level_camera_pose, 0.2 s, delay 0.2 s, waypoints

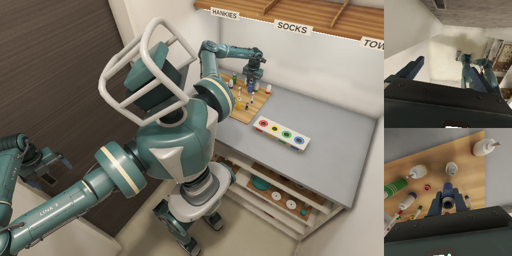R 293 860 1051, 0 100 0, 77 0 -64, 27. L -592 692 382, 0 100 0, 72 0 70, 110. Base. Camera 943, -7 76 64, 100 9 0
R573715513500600500577500436027 L352673346500600500572500570110 B500500500

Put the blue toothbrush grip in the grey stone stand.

R574706510500600500577500436017 B499500500
